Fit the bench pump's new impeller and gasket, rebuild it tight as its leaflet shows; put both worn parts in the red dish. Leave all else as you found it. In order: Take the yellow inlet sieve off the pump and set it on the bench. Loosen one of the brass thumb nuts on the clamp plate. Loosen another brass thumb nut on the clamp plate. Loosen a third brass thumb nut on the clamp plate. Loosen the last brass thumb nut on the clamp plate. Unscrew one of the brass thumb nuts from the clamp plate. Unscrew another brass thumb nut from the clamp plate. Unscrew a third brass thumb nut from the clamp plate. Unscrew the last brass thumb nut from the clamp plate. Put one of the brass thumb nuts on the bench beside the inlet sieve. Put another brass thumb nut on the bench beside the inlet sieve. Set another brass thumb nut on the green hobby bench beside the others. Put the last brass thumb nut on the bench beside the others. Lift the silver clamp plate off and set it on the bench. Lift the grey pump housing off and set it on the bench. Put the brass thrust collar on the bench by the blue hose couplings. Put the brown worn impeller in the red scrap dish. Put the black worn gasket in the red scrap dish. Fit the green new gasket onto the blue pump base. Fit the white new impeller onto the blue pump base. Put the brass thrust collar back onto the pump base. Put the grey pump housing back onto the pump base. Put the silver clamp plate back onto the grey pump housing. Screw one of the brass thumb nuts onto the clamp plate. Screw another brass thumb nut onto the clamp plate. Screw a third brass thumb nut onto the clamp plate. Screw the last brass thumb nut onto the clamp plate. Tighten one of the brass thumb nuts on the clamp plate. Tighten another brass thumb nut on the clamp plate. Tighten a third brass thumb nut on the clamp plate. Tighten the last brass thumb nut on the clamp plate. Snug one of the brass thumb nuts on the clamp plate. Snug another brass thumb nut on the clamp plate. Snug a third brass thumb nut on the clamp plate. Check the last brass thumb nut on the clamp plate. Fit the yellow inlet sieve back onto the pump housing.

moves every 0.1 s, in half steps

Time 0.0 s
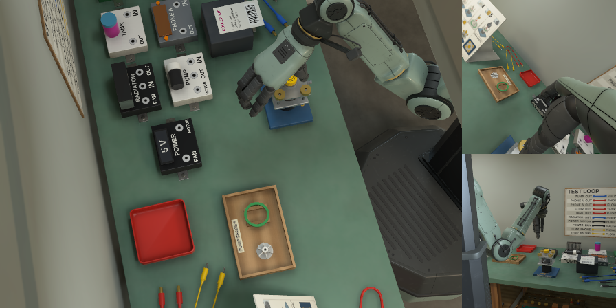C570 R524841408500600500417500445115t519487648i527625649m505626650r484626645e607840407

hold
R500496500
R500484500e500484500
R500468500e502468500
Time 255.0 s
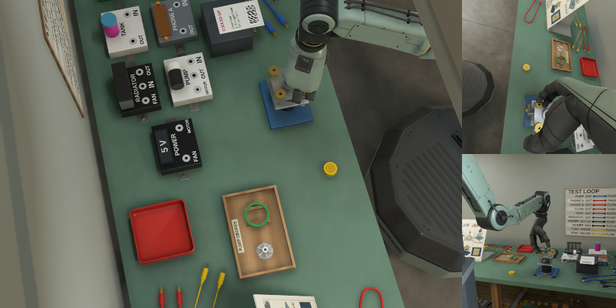C570 R545855429513585551475552418080t519507649i531606650m508606650r487548580e624802418

R489514507504418496500i502510498
R487514505504418496500
R486514502504420498500
R486514498504420498500
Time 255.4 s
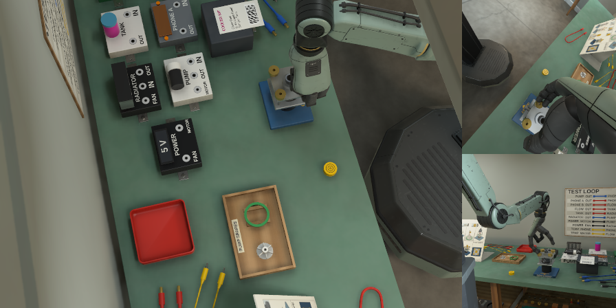C570 R540855429482585550527553419081t519507649i532607649m508606650r487548580e622801418

R488514497504418498500i501508500
R488514497504418500500
R489512493504420502500i501508500
R489514491504420502500i501507500
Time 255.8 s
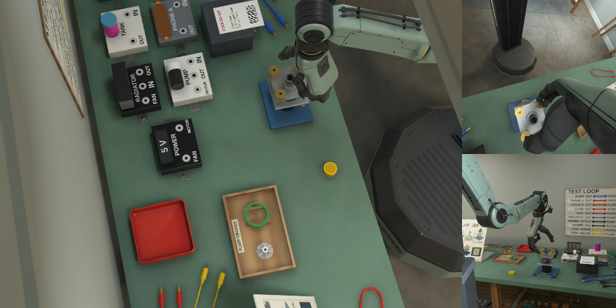C570 R536854427456585530568553449081t519507649i531608649m508606650r487548580e622801416

R491510493504434502500
R494498497504466502500i501506500
R496494500
R498496500i501502500
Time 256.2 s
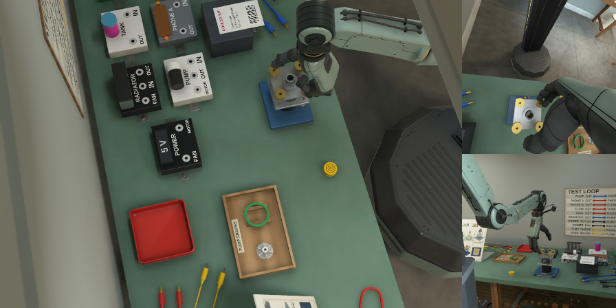C570 R534854425449584517579554472084t519507649i532613649m508606650r487548580e623801416

Ri499495501
Ri499493500
Ri499494500
hold
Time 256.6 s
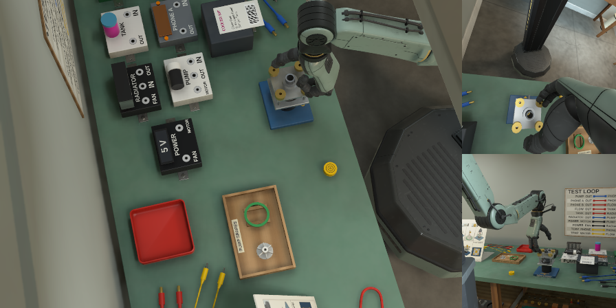C570 R535853425448584517579555472081t519506649i531606650m508606650r487548580e623801416

hold
hold
hold
R505500507500532500500
